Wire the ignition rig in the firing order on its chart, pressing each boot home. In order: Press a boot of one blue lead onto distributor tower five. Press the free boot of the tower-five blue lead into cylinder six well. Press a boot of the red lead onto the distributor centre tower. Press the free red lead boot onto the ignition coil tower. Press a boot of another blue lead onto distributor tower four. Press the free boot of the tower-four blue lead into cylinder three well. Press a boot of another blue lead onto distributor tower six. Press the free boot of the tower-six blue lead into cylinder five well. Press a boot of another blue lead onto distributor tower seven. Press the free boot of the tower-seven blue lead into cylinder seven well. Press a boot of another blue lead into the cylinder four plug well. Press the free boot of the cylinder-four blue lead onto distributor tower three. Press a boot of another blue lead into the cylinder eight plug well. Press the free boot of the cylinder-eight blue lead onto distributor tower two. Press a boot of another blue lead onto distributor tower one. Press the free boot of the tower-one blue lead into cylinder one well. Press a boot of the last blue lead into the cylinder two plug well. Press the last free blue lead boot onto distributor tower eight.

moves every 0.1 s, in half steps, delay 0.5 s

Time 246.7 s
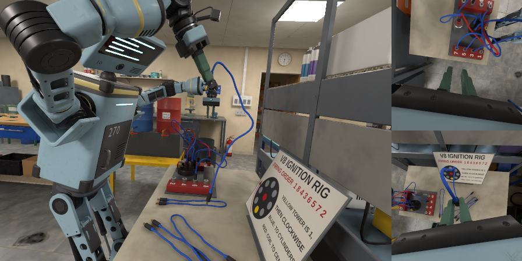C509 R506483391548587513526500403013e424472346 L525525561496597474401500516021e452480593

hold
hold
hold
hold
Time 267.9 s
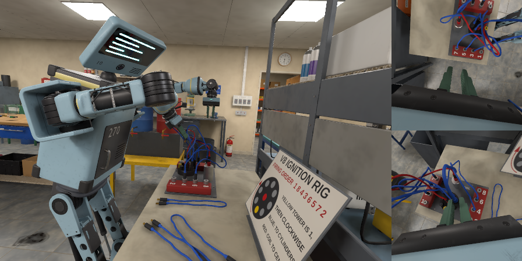C509 R487546493556579527544500410014e469490403 L525525560496597474401500516021e452480593

R512548530
R517546522499500498500
R520546519
R521542515
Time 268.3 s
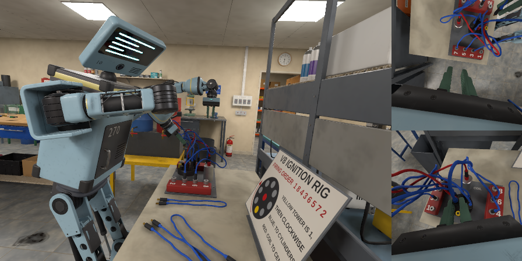C509 R485558509565572524535500406014e470499423 L525525561496597474401500516021e452480593

R518536512
R510522506e499524502
R503508503
hold
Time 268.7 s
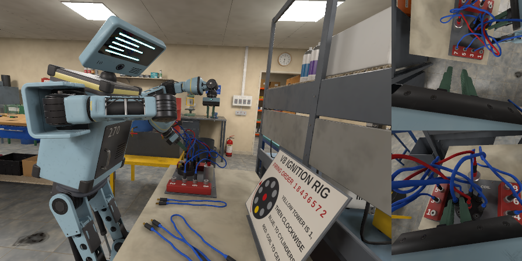C509 R488570517567570523532501405014e468507433 L525525561496597474401500516021e452480593

hold
hold
hold
R500510500
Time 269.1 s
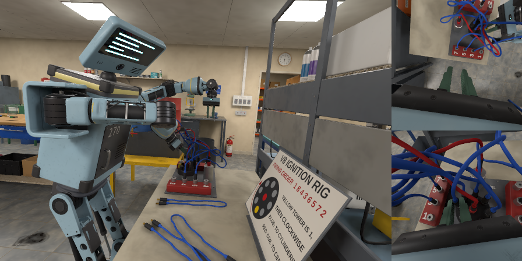C509 R491577520567570523532500405014e468513435 L525525561496597474401500516021e452480593

R500518500
R500520500
R500520500
R500520500
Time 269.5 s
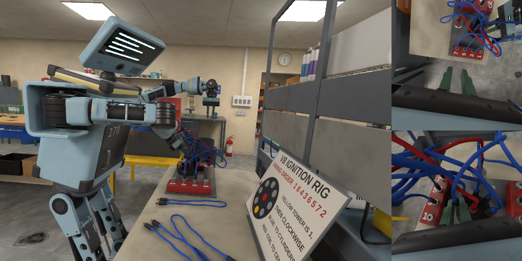C509 R491578520567570523532501405014e468513435 L525525561496597474401500516021e452480593

R501522498e499524496
R501524498e498532494
R501526498499500502500e498530494
R501526498e499522498
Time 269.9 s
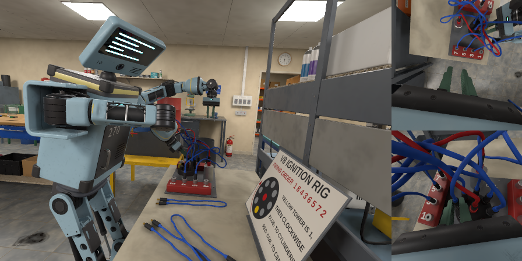C509 R491580520568570523532501405014e467515435 L525525561496597474401500516021e452480593

R501516498e499510498
R501508498
R501500498
R501498498
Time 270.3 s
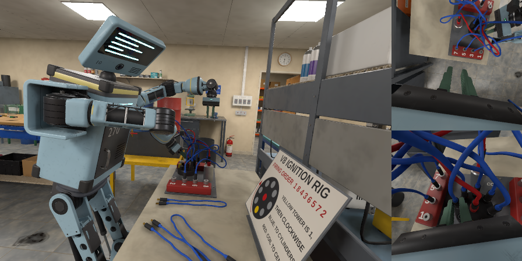C509 R491583520568569524532501405014e467519435 L524525560496597474401500516021e452480593

hold
hold
hold
R499498498500500500510
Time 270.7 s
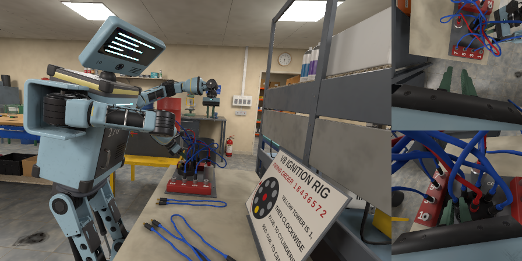C509 R491584520568569524532501405014e467521435 L524525561496597474401500516021e452480593

R499498498500500500508
hold
hold
R498496501
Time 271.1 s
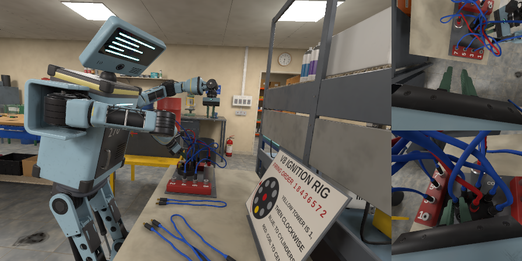C509 R491584520567570524532501405014e467521434 L525525561496597474401500516021e452480593

R484482494
R469466484
R461456473
R462454461499500502500e510466468
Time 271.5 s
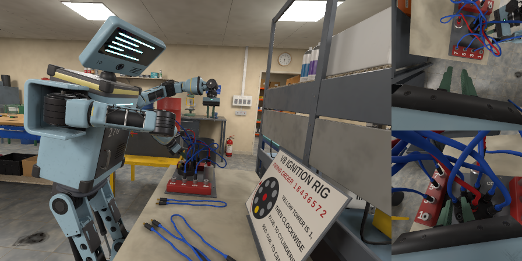C509 R491584520567570524532501405022e467521434 L525525560496597474401500516021e452480593

R469458440496492509500e515460440
R478460421494482514500e516458406
R484464411491478519500e509458390
R487464408488476524500e499456384
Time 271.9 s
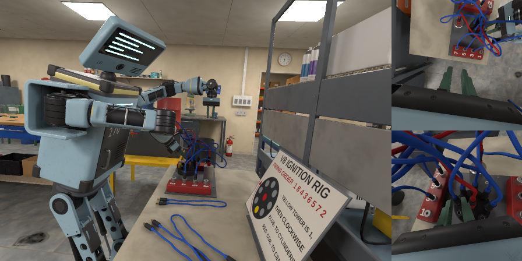C509 R488580518567570524532501405022e468519433 L525525561496597474401500516021e452480593

R487466408486474525500e491456384
R488470406486472523500e481460387
R494472404487474520500e473466389
R502478402488478518500e467472395
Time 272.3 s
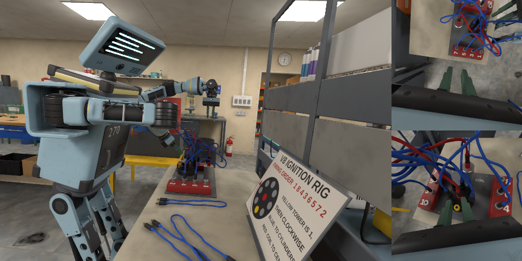C509 R481570505561575526539500408022e471511419 L525525561496597474401500516021e452480593

R514490401488480516500e461486403
R522498407489480513500e460494414
R524504423487476514500
R525510439483472515500
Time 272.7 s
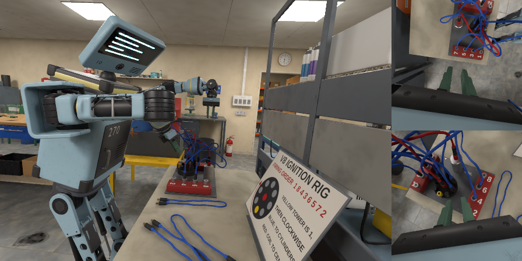C509 R478562485543586528556500417022e469502394 L525525561496597474401500516021e452480593

R525506447483470515500
R523510450483470513500
R523510448482470511500
R523510448480470512500
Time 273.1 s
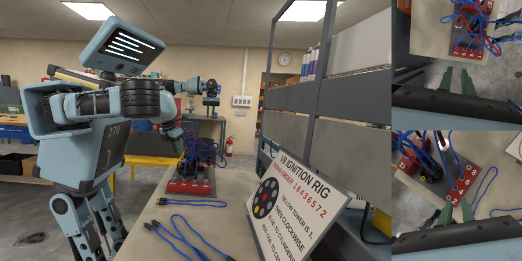C509 R481559464528592526569500427022e461498372 L525524560496597474401501516021e452480593

R522510450480470512500
R522510450480470510500
R523508450479470508500e502492508
R523508450479470506500e503490510
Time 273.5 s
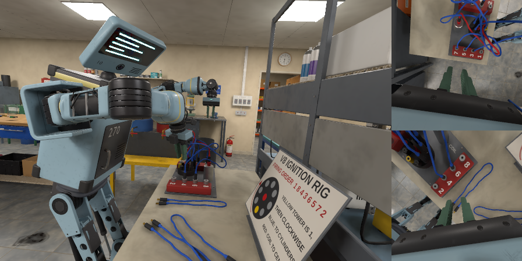C509 R486561451513597519583500444022e458498367 L525525561496597474401500516021e452480593

R523508448478472504500e504492507
R523510448478472504500e504496507
R523508450478470502500
R524504452479470500500
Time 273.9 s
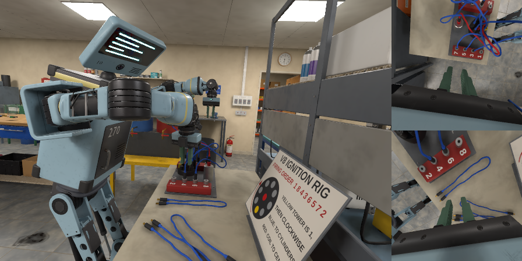C509 R491563440502600507594500465022e458499366 L525525561496597474401500516021e452480593

R522512450477470500500
R523510448477470500500
R523508450479472498500
R525510447480472495500
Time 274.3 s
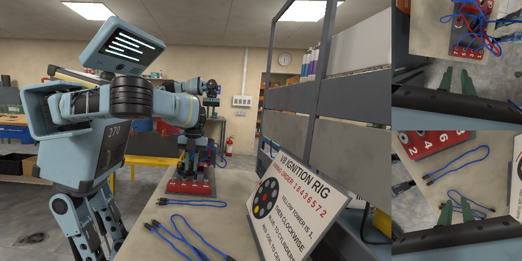C509 R498565427499599489599500490022e459497368 L525525561496597474401500516021e452480593

R527514439480472495500e493496490
R531520431480474495500e492500486
R536528426482476495500e488508480
R537534423484478494500e488514478
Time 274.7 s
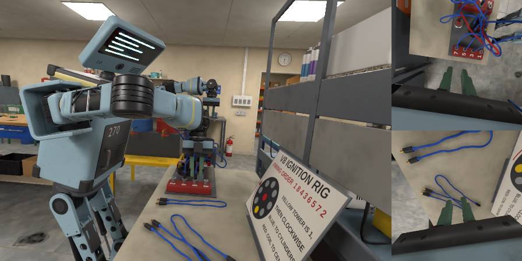C509 R503568416503596472599500513022e459497368 L525525561496597474401500516021e452480593

R535536430483476492500e488514480
R529540438481474491500e491516484
R528536444480472487500
R529536446480472487500
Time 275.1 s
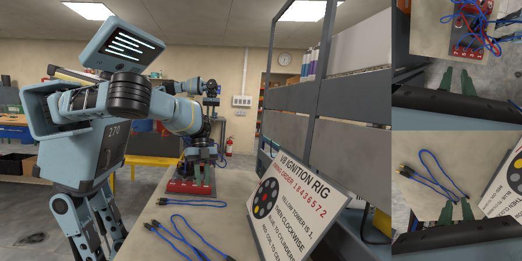C509 R509570404513591461595500531022e457497366 L525525561496597474401500516021e452480593

R526538445482472486500e484536473
R526540445484474486500e479542470
R522550450487480489500e483546478
R520556461492486492500e488552487
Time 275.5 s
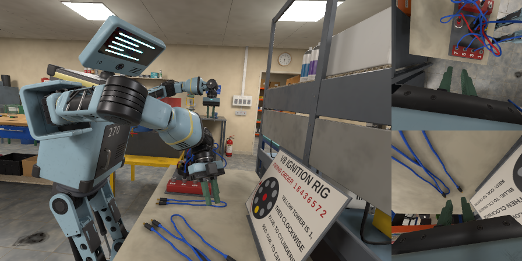C509 R516579389525585453587500548022e455500362 L525525560496597474401500516021e452480593

R511562478e497552497
R506550490
R501530498499500498500
hold
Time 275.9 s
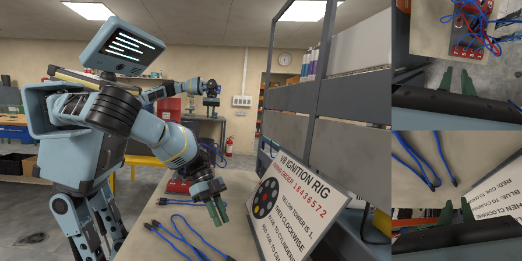C509 R522587377544574450575500566022e452507357 L525525561496597474401500516021e452480593

hold
hold
hold
hold
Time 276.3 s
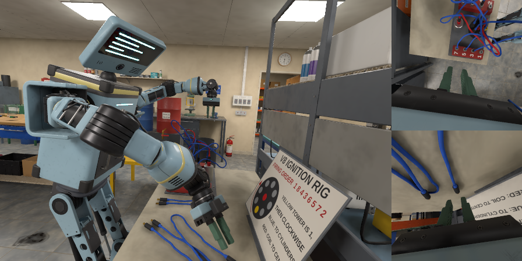C509 R526599371549571450571500570022e451516356 L525525560496597474401500516021e452480593

R511518495500498500500
R522534488
R516538491500498500500
R509530495
R502516499
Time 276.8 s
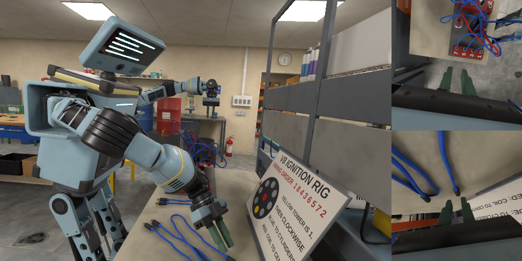C509 R525600371550571450571500570022e451517356 L525525561496597474401500516021e452480593

hold
hold
R500502500500500500479
hold
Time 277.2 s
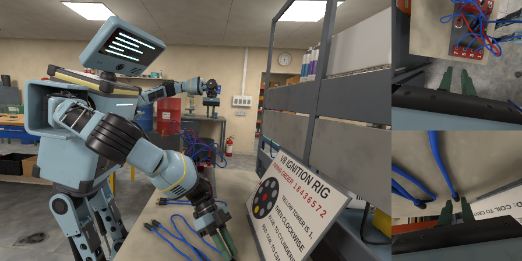C509 R529606370550571450570500571022e452521358 L525525561496597474401500516021e452480593

hold
hold
hold
hold
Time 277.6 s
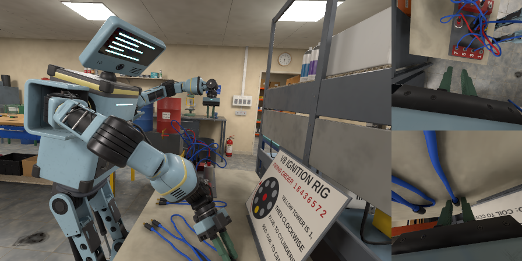C509 R529608370551571450570500571022e452522359 L525525561496597474401500516021e452480593

R499474502503502503500
R493448506506502507500
R488430510508504506500
R481430514510504508500e486450481
R480436516514504515500
R481446516520504521500
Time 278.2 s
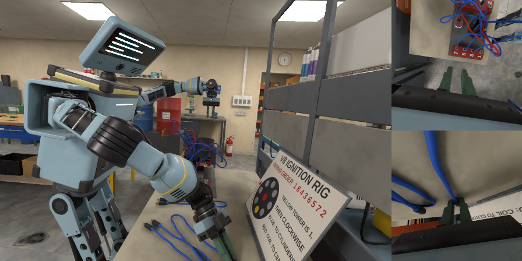C509 R529608369551570450570500571014e452522359 L524525561496597474401500516021e452480593

R481458516525504522500
R481462516525502522500
R481464514525502522500
R483464515525504522500
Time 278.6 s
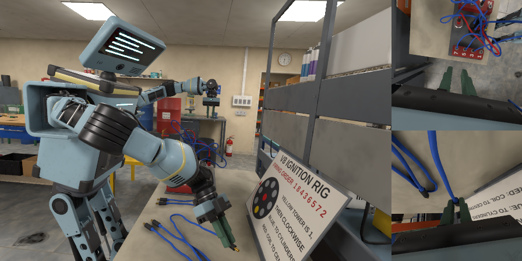C509 R526595372546575453572499570014e450513355 L524525561496597474401500516021e452480593

R481464516525504522500
R481464516525502522500
R481464516525502522500
R482466517527502522500
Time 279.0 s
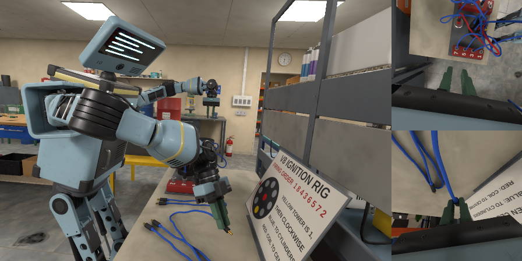C509 R522584375532588466574500568014e446506351 L525525561496597474401500516021e452480593

R483466521526502520500
R483468530524504520500
R481468551521504517500e511488511
R480470570519504516500e514486515
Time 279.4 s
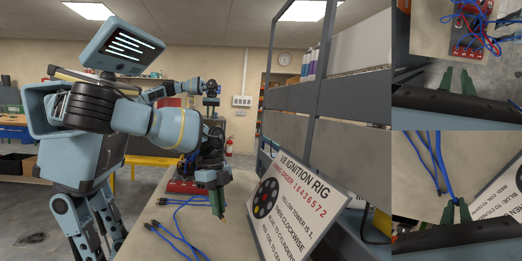C509 R517575379513598485575500566014e444503349 L525525561496597474401500516021e452480593

R484480577519506516500e520498519
R490496577521508517500e525512524
R494504576526510518500e526518526
R497508578526512518500e526522526
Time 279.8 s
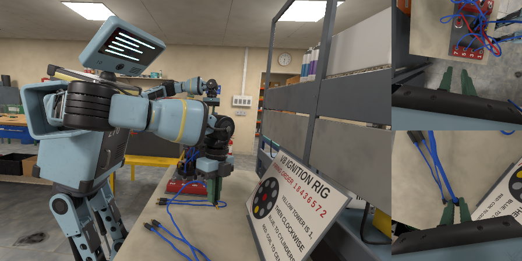C509 R514568383499600501577500564014e445503350 L525525560496597474401500516021e452480593

R499510577526512518500e523524525
R496510576528512517500e521528523
R498508575527512515500e517528522
R499508577527510513500e517530524
